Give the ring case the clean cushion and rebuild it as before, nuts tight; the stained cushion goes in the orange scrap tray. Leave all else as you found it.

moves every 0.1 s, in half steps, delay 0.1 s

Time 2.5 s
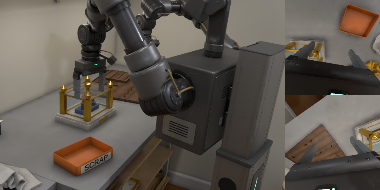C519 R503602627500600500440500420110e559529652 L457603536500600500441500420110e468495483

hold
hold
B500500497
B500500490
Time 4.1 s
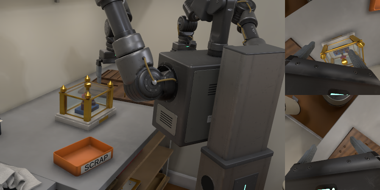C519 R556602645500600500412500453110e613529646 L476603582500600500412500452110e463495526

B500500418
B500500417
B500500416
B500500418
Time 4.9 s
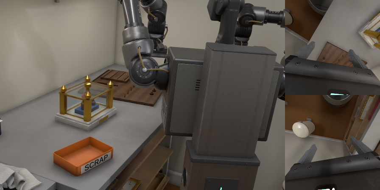C519 R622602634500600500400500503110e675529604 L521603620500600500400500502110e484495580

B500500433
B500500438
B500500444
B500500451
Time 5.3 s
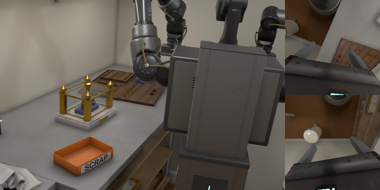C519 R641602624500600500402500520110e687529587 L540603626500600500402500519110e495495592

B500500458
R498500500 B500500465
L498500498 B500500472
B500500481
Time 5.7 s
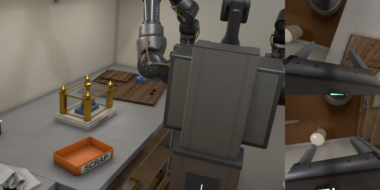C519 R654602614500600500405500532110e695529571 L554603629500600500405500531110e506495602

R498498500 L498500500 B500500489
R496498501 L496500501 B502500496
B509500499
B521500501
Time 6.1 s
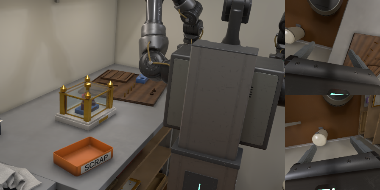C519 R657602613500600500406500534110e697529568 L557603630500600500406500534110e509495605

R503504505 B535500501
B547500501
B555500500
B560500500
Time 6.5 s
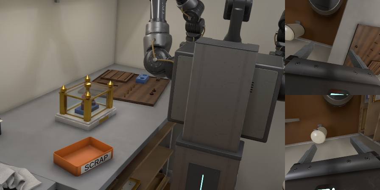C519 R663603631500600500406500534110e704529585 L563603649500600500406500534110e515495623

B562500500
L500498498 B562500501
B557500500
B550500500
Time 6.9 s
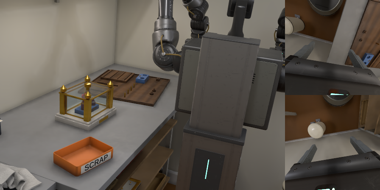C519 R672603656500600500406500534110e713529610 L572603674500600500406500533110e524495648

B541500500
B529500500
R497496495 B516500500
B504500502
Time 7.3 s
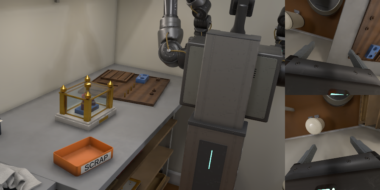C519 R677603669500600500406500534110e717529622 L577603686500600500406500533110e529495659

B499500506
B499500512
B500500519
B500500526
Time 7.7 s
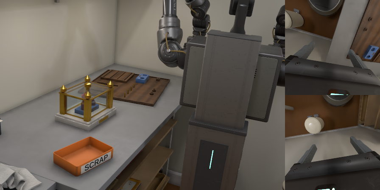C519 R673602671500600500405500531110e715529627 L573603685500600500405500530110e526495658

L498502502 B500500533
R498498498 B500500538
B500500544
R498500500 B500500549
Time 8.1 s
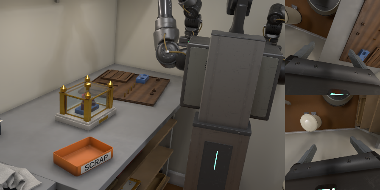C519 R662602680500600500402500520110e708529641 L560603682500600500402500520110e517495650

B500500555
L498500500 B500500560
R498498500 B500500563
B500500568
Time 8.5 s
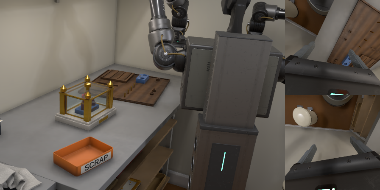C519 R645603690500600500400500505110e699529655 L544603677500600500400500504110e507495640

B500500572
R498500500 B500500575
B500500578
B500500580
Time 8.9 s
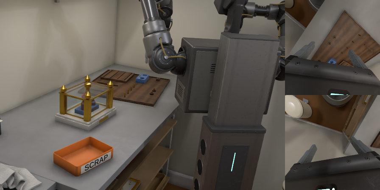C519 R617602699500600500401500483110e678529677 L522603664500600500402500482110e495495621

B500500582
B500500583
B500500586
B500500585
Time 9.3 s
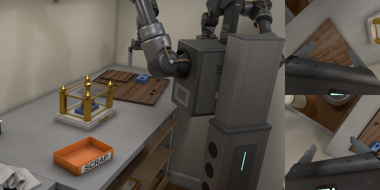C519 R581602701500600500410500456110e641529699 L499603641500600500410500455110e484495589

B500500585
B500500585
B500500584
B500500583
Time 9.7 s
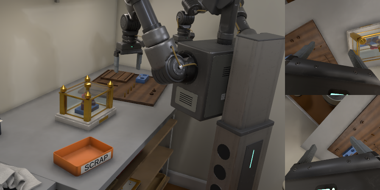C519 R552602696500600500422500437110e616529706 L486603619500600500423500437110e483495568

B500500579
B500500577
B500500575
B500500571
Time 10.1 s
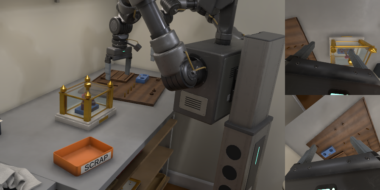C519 R524602683500600500439500421110e583529708 L478603593500600500440500420110e487495543

B500500567
B500500563
B500500559
B500500553
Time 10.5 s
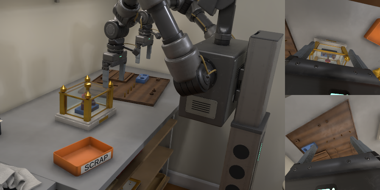C519 R501602666500600500458500409110e550529702 L476603568500600500459500409110e498495518

R503500501 B500500547
B500500541
B500500536
B500500530
